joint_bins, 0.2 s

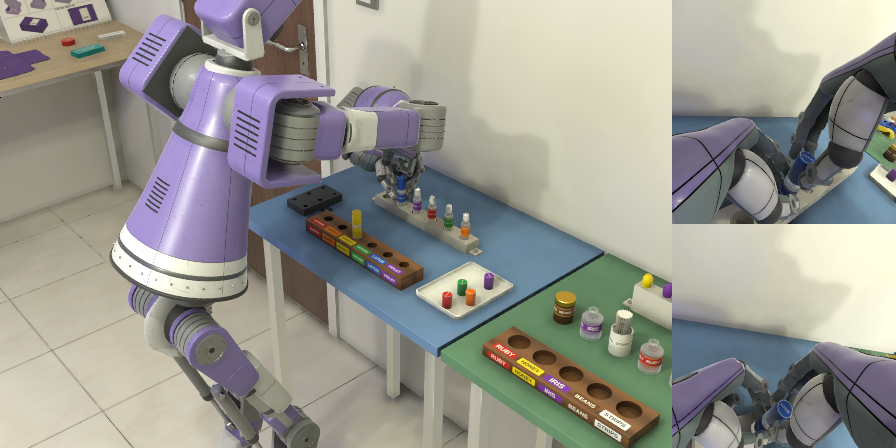R joints 96 7 -99 88 45 -100 124, 502 16 910, 0 -1 -100, 76 -65 1, 20, tips 15 29 124, 24 64 125, 7 64 125, -11 43 56. L joints 62 36 -65 73 125 -35 -13, 505 21 869, -33 -78 -53, -92 39 0, 14, tips 16 -31 124, 24 -60 125, 6 -60 125, -10 -43 56. Torso joints 479. Base. Camera -742 -1316 1868, 53 68 -51, 78 -63 -3

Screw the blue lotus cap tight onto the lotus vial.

138 153 114 159 112 177 78 57 128 128 128 128 128 128 128 129 128 128 127 130 128 128 128 128 128 128 128 1 128 128 128 128 128 128 128 128 128 128 128 128 128 128 128 128
